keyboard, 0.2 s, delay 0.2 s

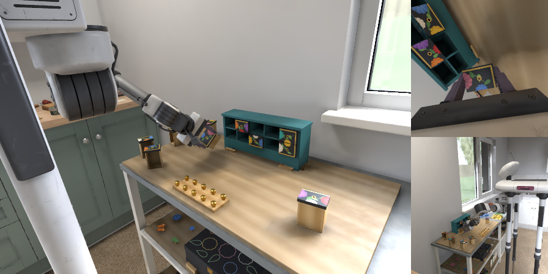R -18 329 828, 54 63 56, -62 74 -24, 59. Base. Camera 427, -3 36 93, 100 8 0

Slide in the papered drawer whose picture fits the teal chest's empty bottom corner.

> d6 f3 s2 i12 e8 j6 x15
